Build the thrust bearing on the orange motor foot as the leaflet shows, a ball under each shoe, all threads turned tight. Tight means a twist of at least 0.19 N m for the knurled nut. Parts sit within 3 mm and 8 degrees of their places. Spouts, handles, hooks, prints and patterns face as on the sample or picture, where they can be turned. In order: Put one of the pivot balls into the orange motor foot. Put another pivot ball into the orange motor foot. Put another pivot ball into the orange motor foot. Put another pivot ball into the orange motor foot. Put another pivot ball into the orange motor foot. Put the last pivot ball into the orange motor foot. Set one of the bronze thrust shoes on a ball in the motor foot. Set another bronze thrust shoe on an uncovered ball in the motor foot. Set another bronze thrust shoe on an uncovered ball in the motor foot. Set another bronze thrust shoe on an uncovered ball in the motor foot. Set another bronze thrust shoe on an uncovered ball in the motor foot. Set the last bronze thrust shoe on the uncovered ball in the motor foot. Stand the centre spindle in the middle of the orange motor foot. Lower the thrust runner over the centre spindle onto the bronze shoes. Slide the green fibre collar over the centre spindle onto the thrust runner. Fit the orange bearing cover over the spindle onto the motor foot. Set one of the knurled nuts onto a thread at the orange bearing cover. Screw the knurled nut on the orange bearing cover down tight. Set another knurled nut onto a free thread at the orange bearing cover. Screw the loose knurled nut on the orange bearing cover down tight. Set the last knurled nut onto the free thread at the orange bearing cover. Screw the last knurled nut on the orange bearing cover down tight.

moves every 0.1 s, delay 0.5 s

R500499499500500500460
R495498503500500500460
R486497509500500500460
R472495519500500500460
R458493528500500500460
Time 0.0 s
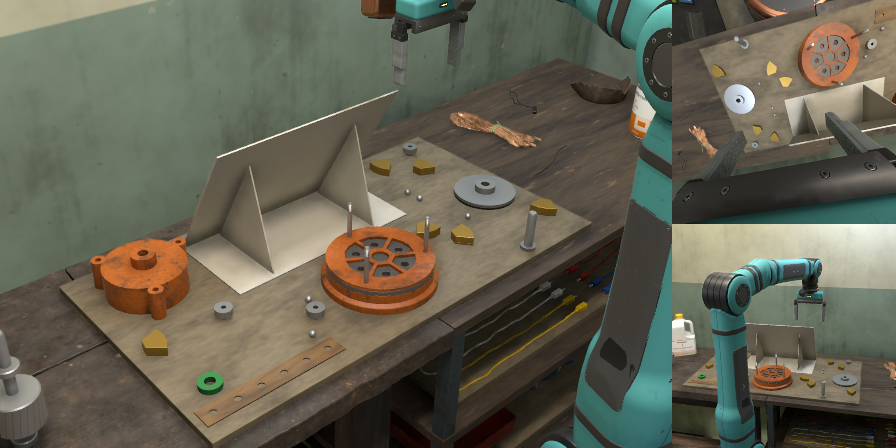C533 R541636577500600500425500434110

R449492535500500500480
R445491537
R451492533
R462493525
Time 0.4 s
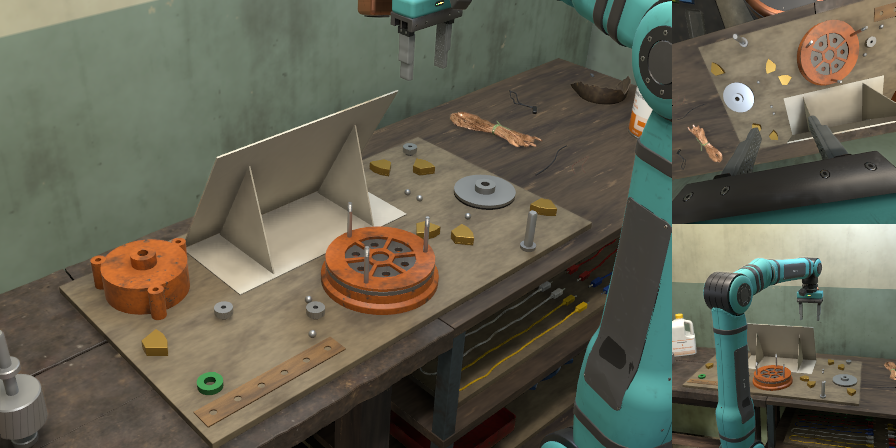C533 R537635579500600500425500434045

R476495515
hold
hold
hold
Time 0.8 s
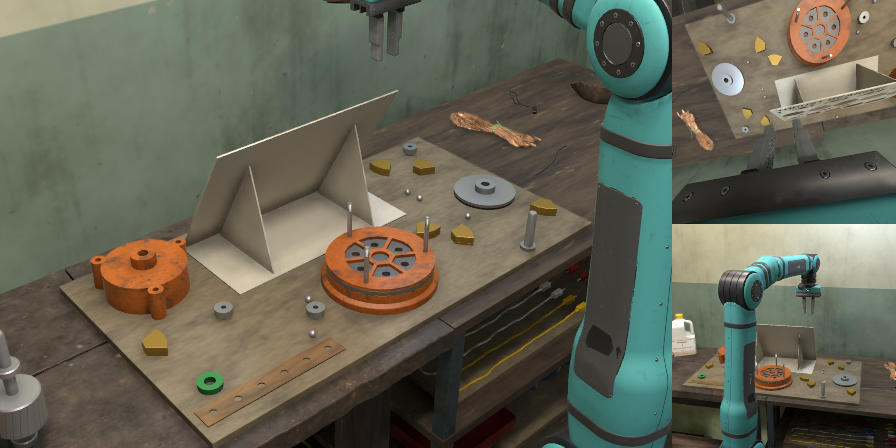C533 R520633591501600500425500434025

hold
hold
hold
R501498498
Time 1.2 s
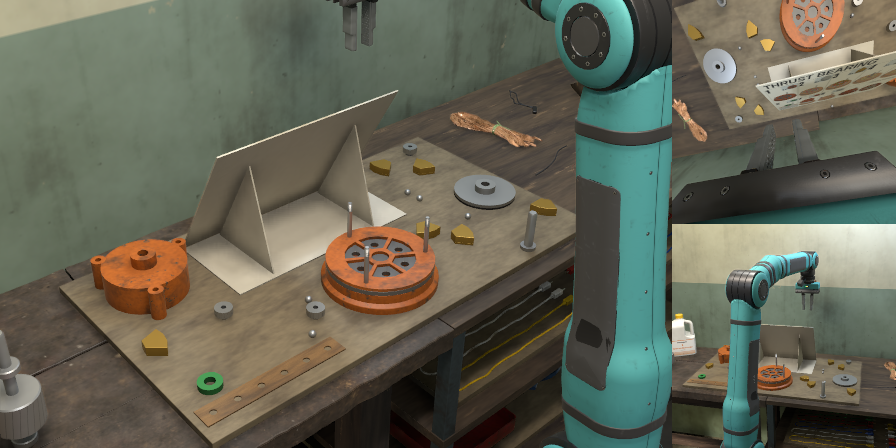C533 R514632595500600500425500434025

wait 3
R500499497
R500501489502501501500
R501504477503503502500
R502508461505506504500
R502512449506507505500
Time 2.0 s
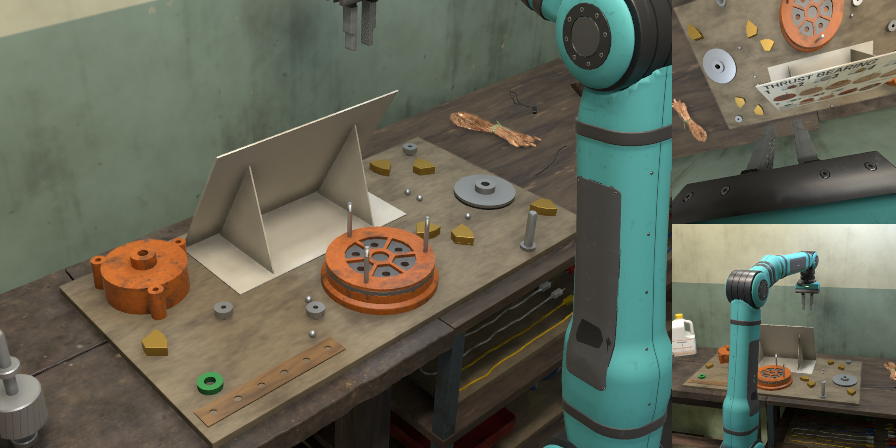C533 R514632595500600500425500434025

R503515441507508505500
R502517439507508505500
R503519439507509505500
R503520439507509505500
R503521440508509505500
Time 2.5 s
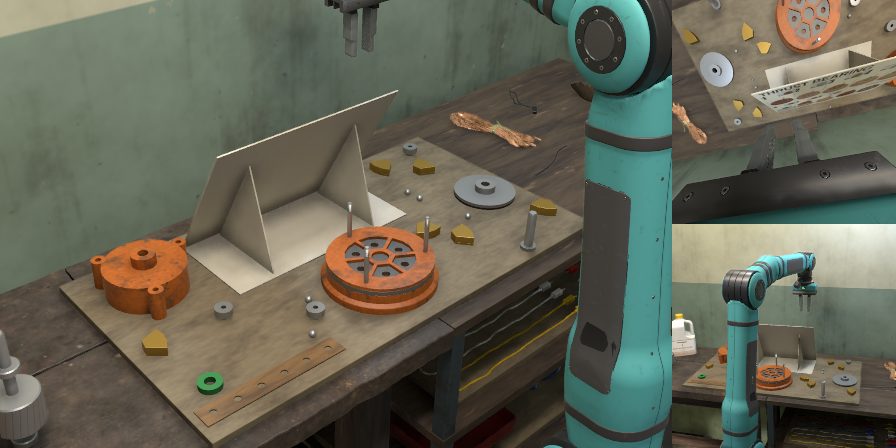C533 R514634587498600503422500437025

R503523440508509505500
R503526442508509505500
R503529444508509505500
R503534448508508504500
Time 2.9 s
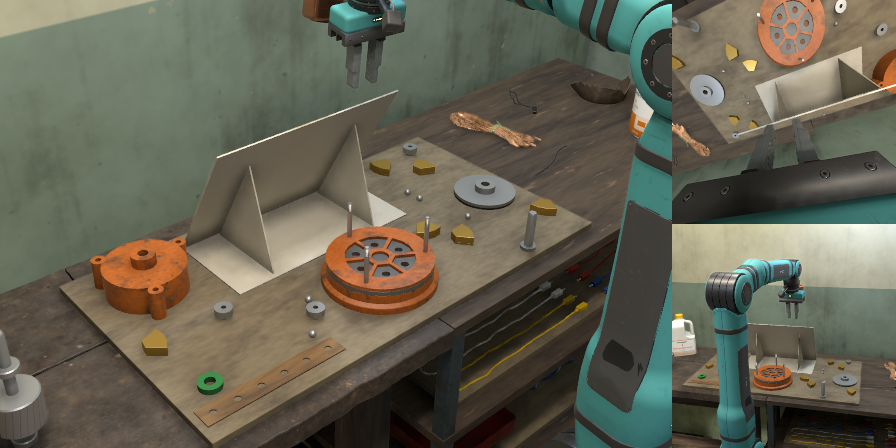C533 R515640567493599512417501445025

R503537454507508504500
R503535467506506503500
R502528481504505502500
R501517491
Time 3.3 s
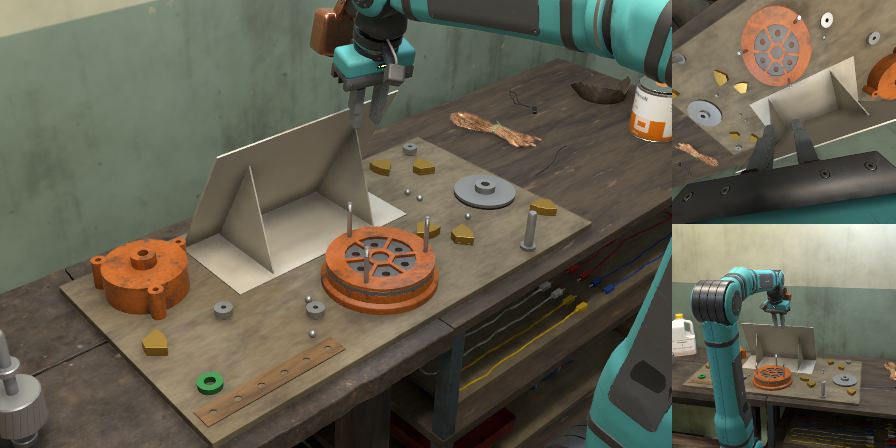C533 R516648548489597522411501454025

hold
hold
hold
hold
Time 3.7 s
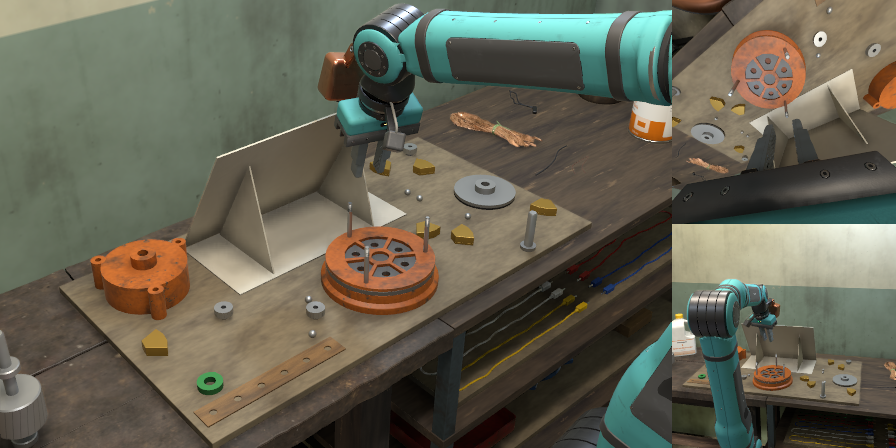C533 R517660534488594531408500462025

R512501499
R525503498
R545506500
R559509504
R566511512
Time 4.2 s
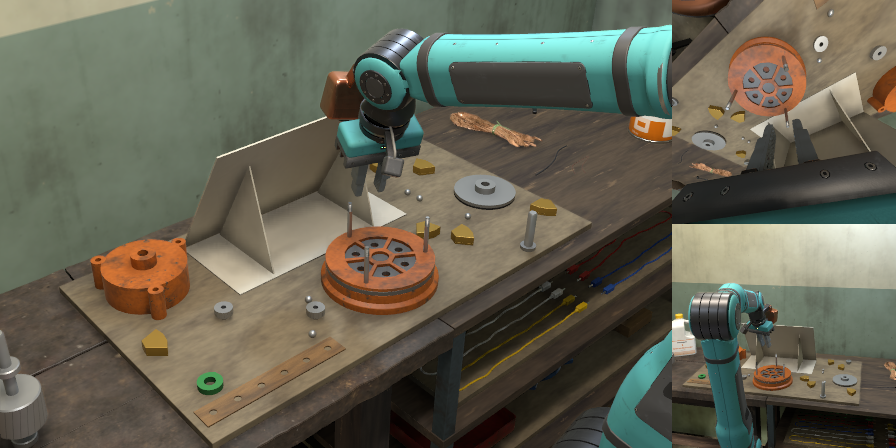C533 R517663533488594532407500463025

R566513519
R561513529
R556514538
R548515548
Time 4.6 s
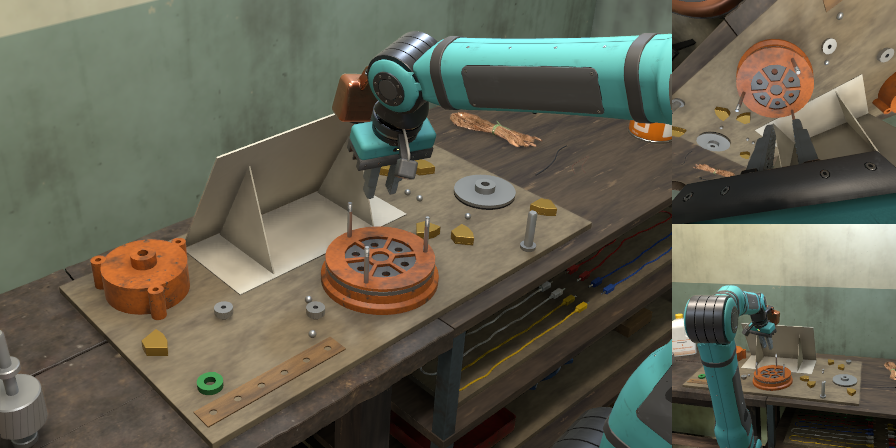C533 R526665533487594532407500463025

R540516556
R528517564
R517518568
R504519570
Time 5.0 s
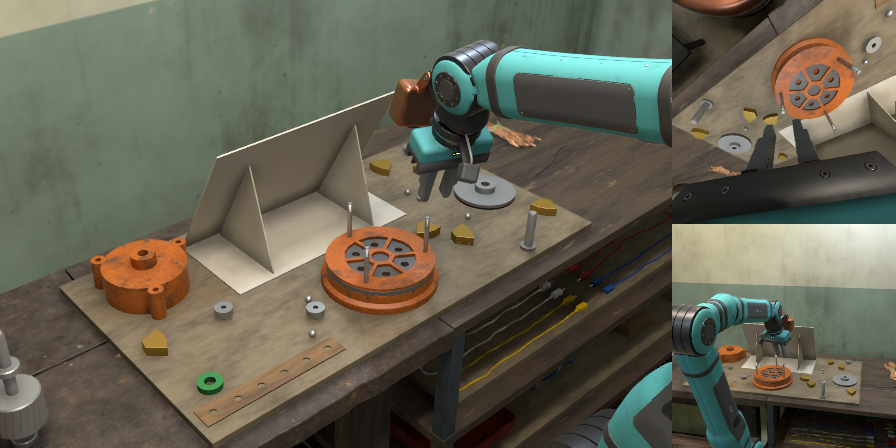C533 R547669540487594532407499463025

R492521569
R480523566
R471525561
R464529554
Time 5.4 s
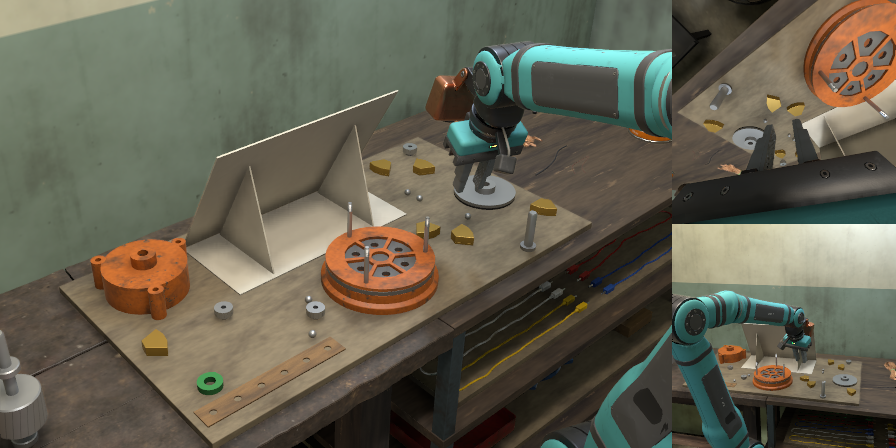C533 R559675558487594532407500463025

R462534546501500501500
R467534533
R477530520
R488519509
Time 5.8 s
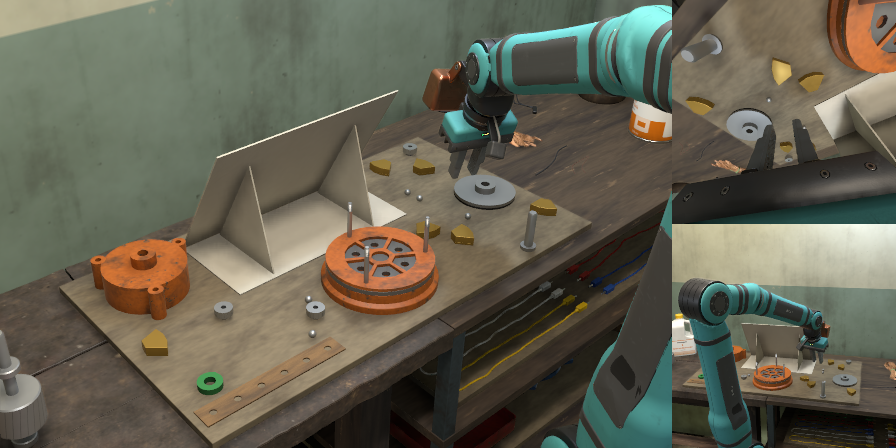C533 R556682580488594532407500463025

R495510502
R499502500
R500500499500500500500
hold
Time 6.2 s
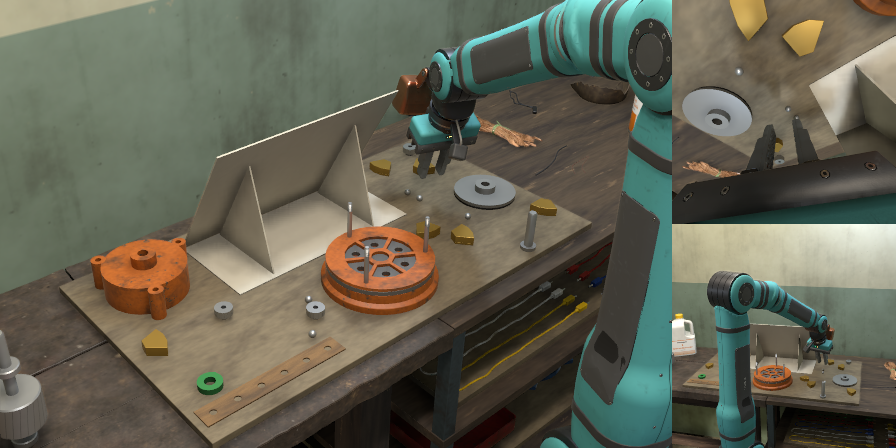C533 R544693595487594532407500463025

hold
R501505501
R501512502
R501519502
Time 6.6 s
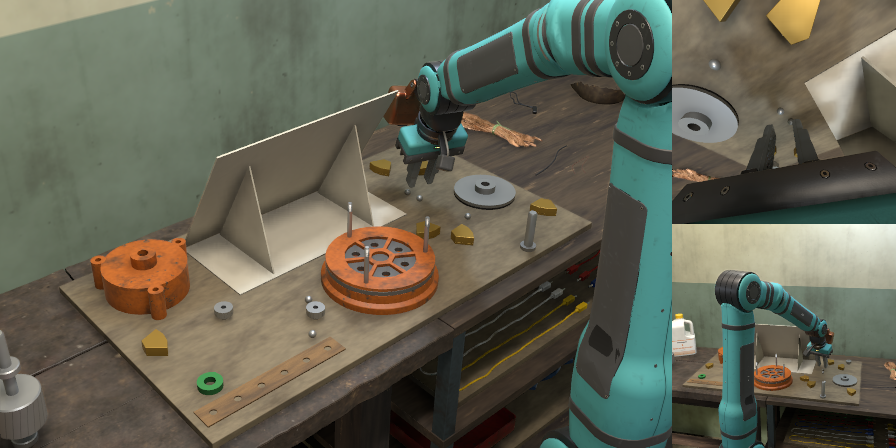C533 R542697597487594532407500463025

R501520501
R501516500
R501511499
R500506499
hold
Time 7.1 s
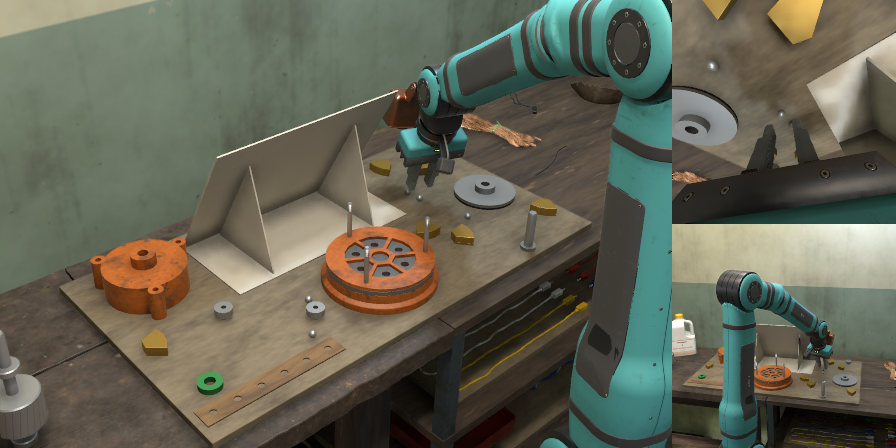C533 R542700597487594532407500463025

hold
hold
hold
hold
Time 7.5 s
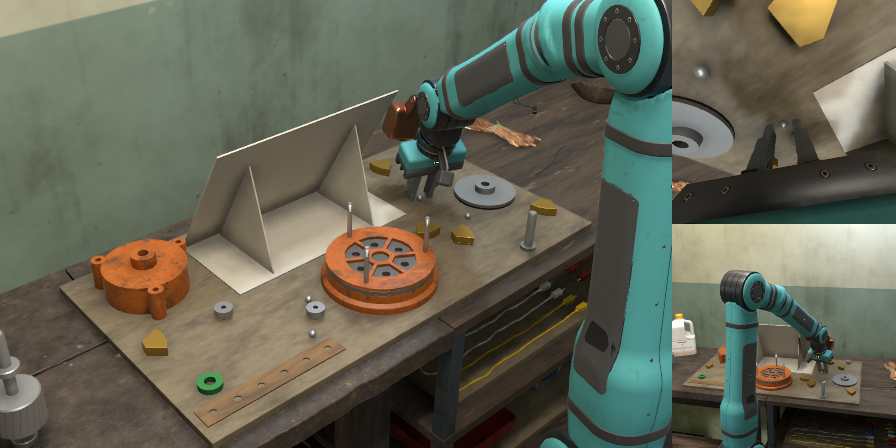C533 R542705598487594532407500463025

hold
hold
hold
R500498499500500499475
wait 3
R500493499
R500482499499501500500
R502465497498503500500
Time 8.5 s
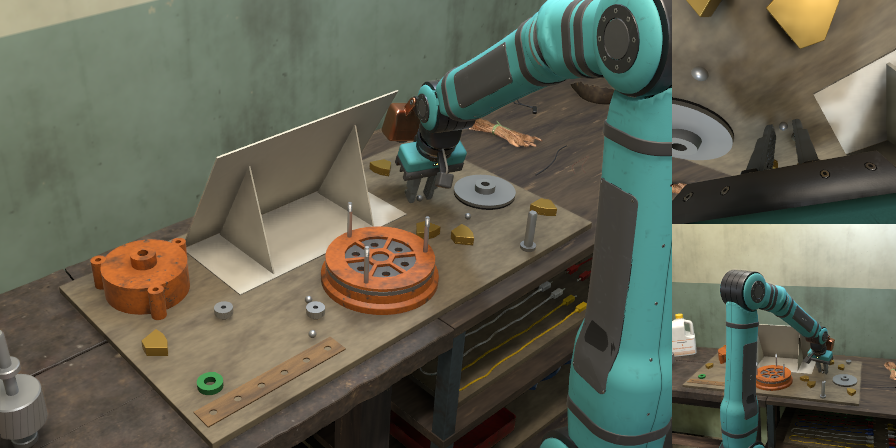C533 R542705598488594532407500464011

R506448493496506499500
R512437487495508498500
R519434479494509498500
R524439469494509498500
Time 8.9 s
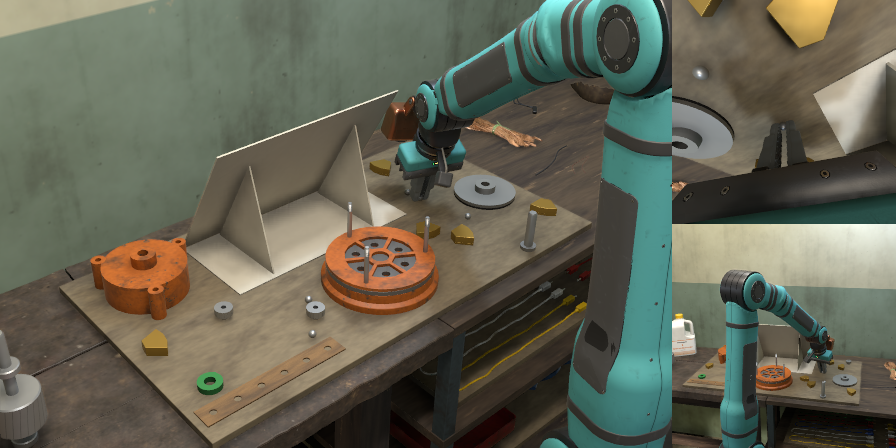C533 R542704598488594532407500464009

R527447458494510498500
R525456448494510498500
R521465439494510498500
R513474433493509499500
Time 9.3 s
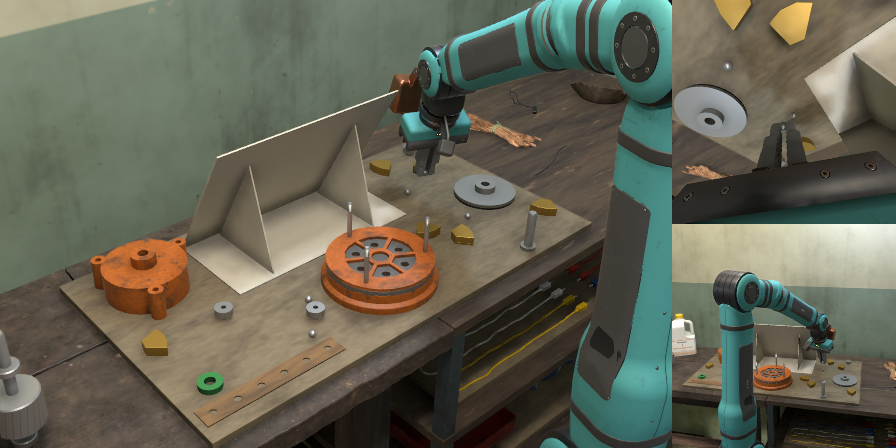C533 R545686594492596528404500471008

R503481429493509499500
R492487429493509499500
R482492430493510499500
R471497433493509500500
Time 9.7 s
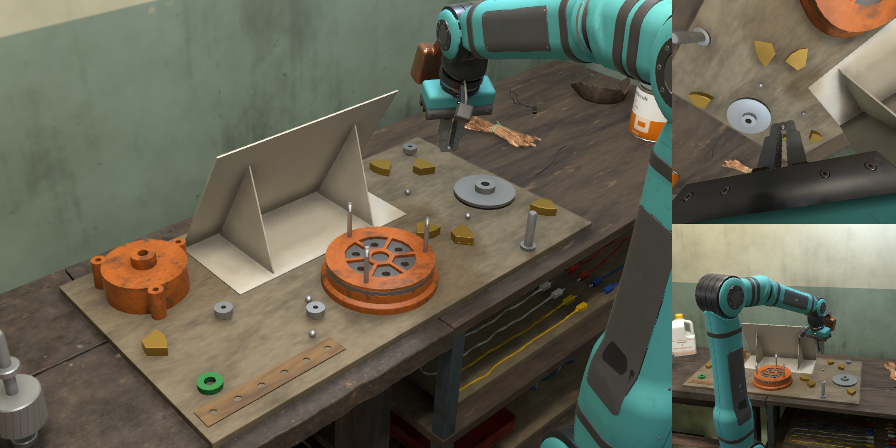C533 R554670579496597522402500482008

R461501438493509500500
R455511447493509500500
R454526458493509501500
R460544470493510501500
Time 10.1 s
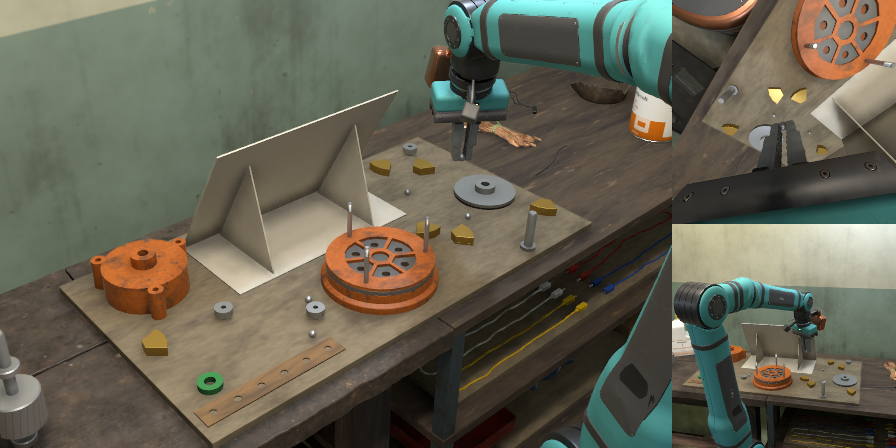C533 R553665557499599516400501492008

R470557481493510501500
R481558489494509501500
R491549494495506501500
R497532496497504501500
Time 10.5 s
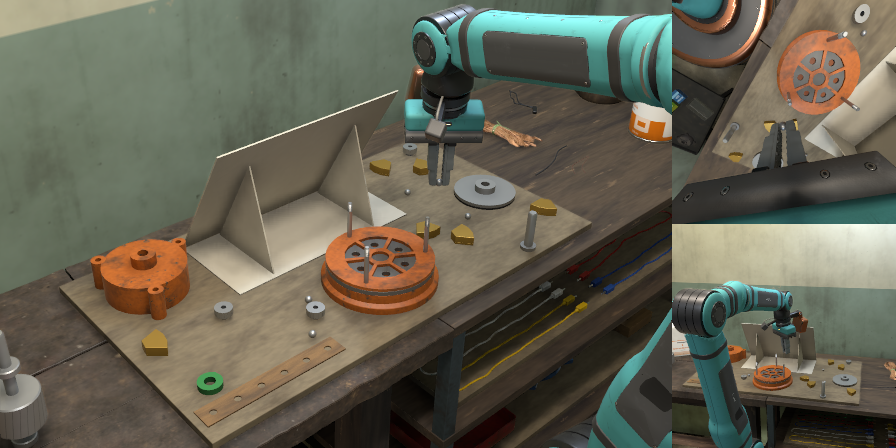C533 R540667538502600509400501503008

R500516498
hold
hold
hold
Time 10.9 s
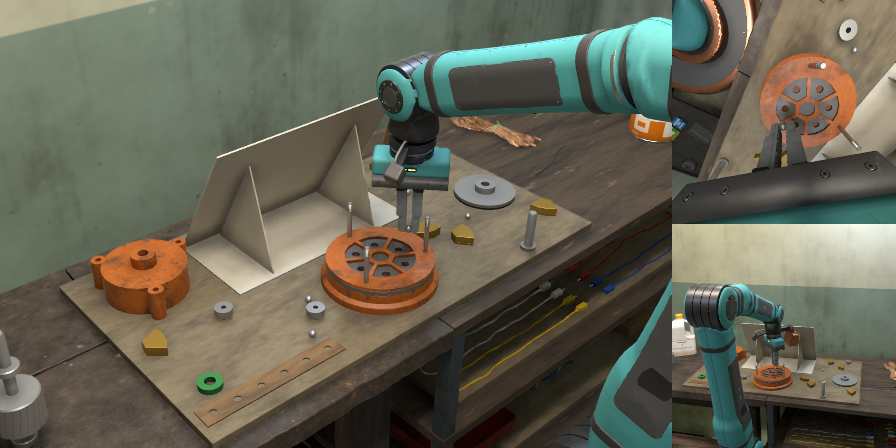C533 R532685533501600501401501513008

R501503502
R501508504
R501512504
R500514502
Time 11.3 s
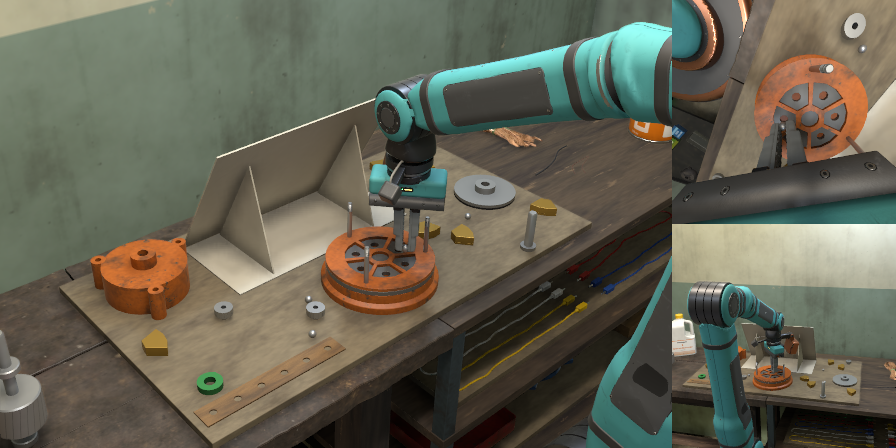C533 R532690533501600500401501515008

R501511500
R501508499
hold
hold
hold
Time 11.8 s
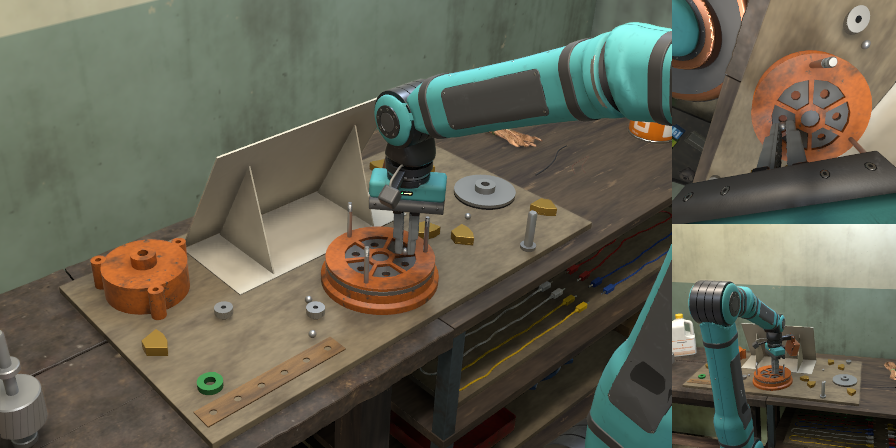C533 R532693534501600500401501515008

R500499500
hold
hold
hold
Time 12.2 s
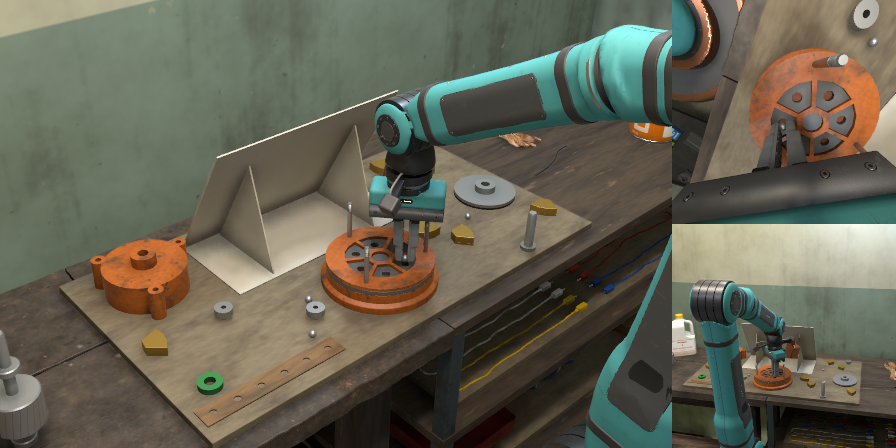C533 R532695534501600500401501515008

hold
R501499499
hold
hold
R501499500500500501512
hold
hold
R500499499500500500500
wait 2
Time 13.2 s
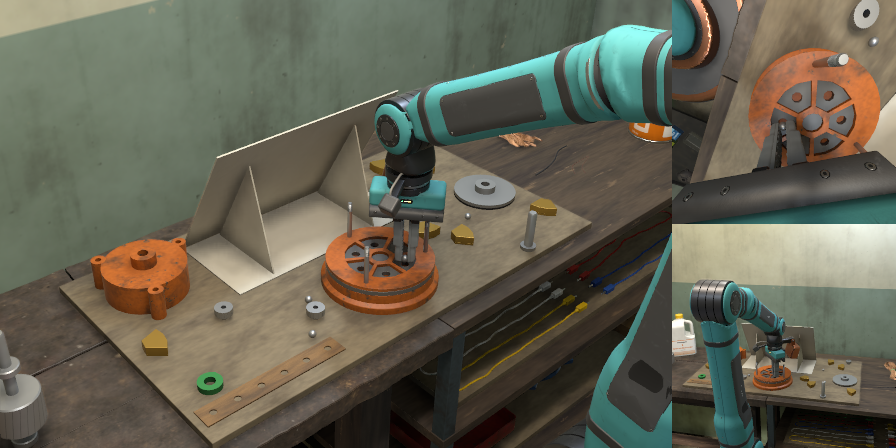C533 R532695534501600500401501515008

hold
R510495496500503500505
R521491493500506500500
R540489489500511500500
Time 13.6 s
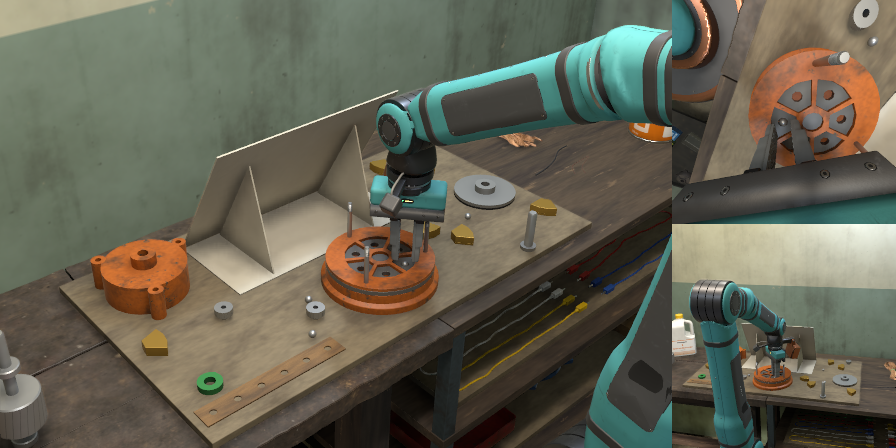C533 R532695534500600500401500515020

R554490488500515500500
R565494492500518500500
R569496500501520500500
R568498512501520499500
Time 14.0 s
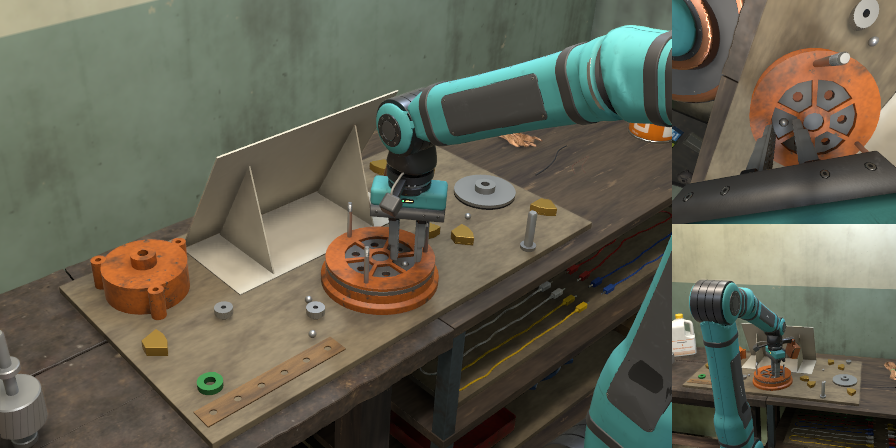C533 R535694534500600499402501517025

R565498524501520499500
R556499538500519499500
R546499550500518499500
R530500561500514499500
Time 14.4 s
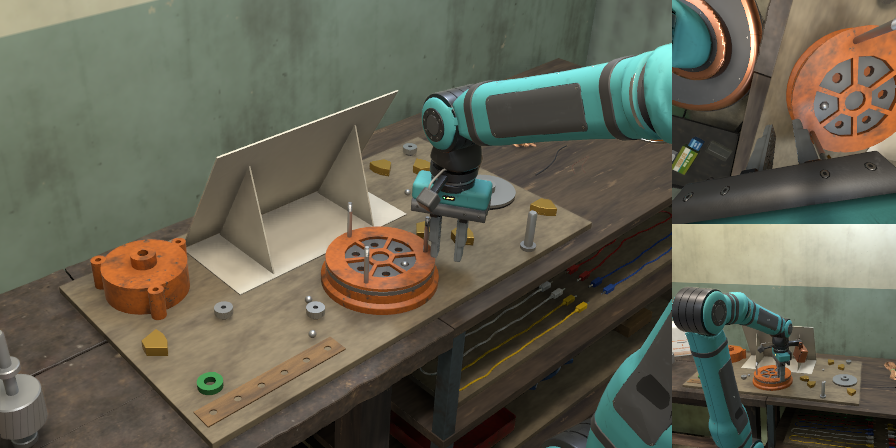C533 R554692531499600499406500535025

R515501567500510499500
R498502569
R485503568
R473506564
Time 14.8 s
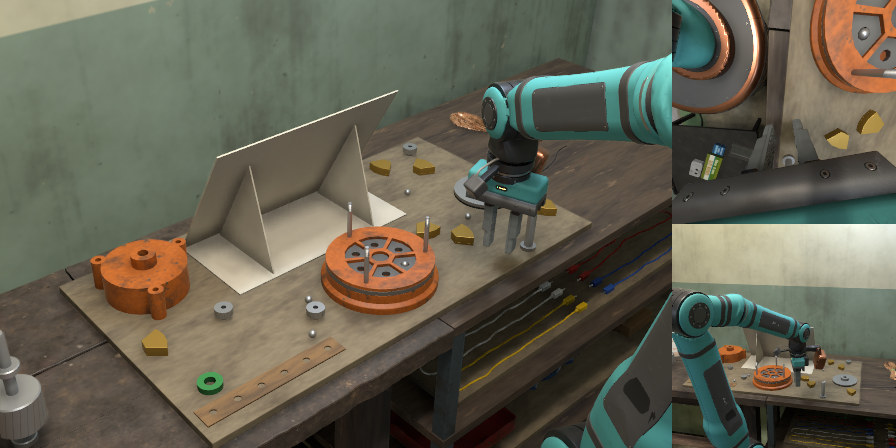C533 R573692542499600500417499555025

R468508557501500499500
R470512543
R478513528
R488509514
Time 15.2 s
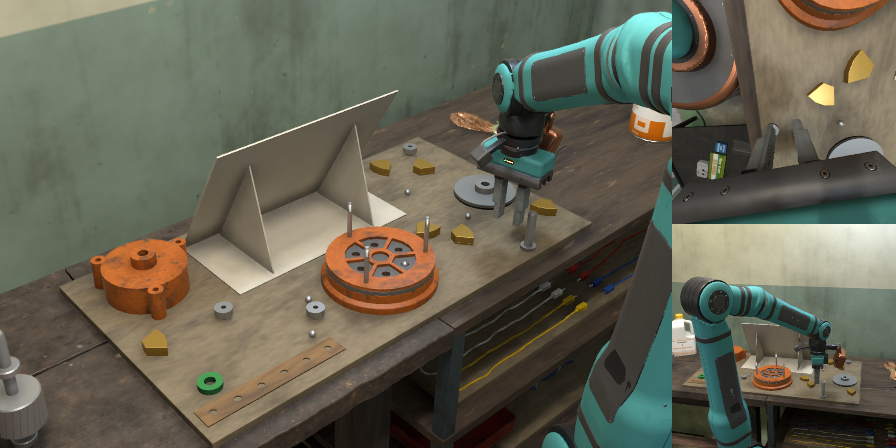C533 R574692564500600499422500562025

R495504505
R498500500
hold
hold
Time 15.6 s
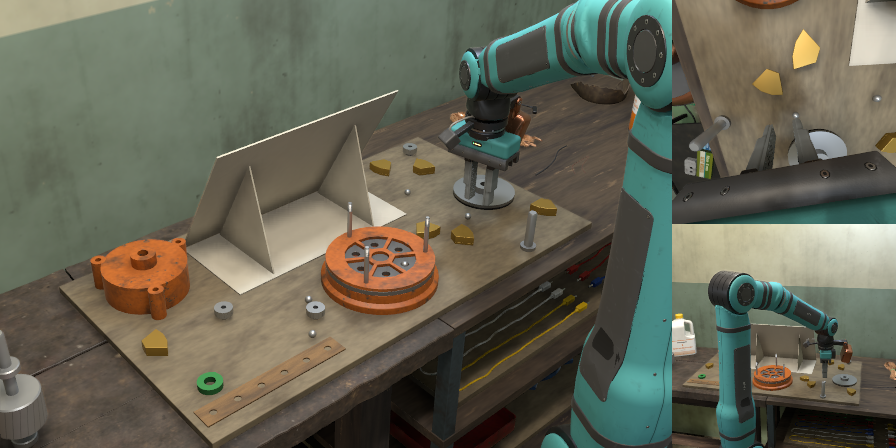C533 R565696580501600499422501562025

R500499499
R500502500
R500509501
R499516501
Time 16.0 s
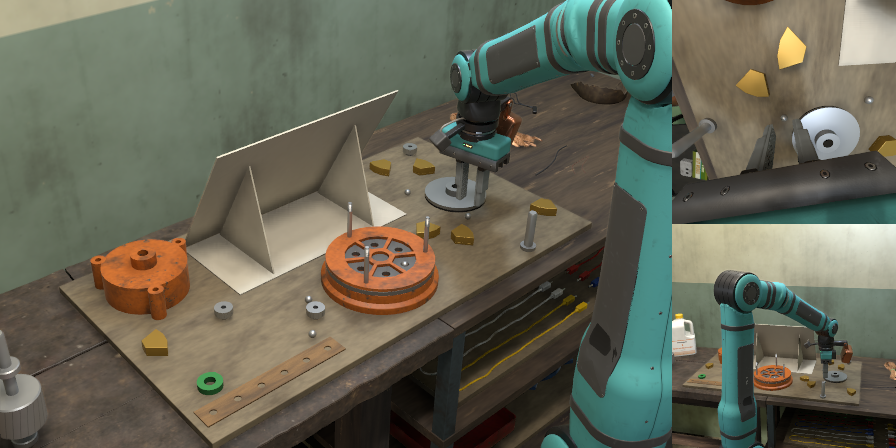C533 R563697581501600500422501562025

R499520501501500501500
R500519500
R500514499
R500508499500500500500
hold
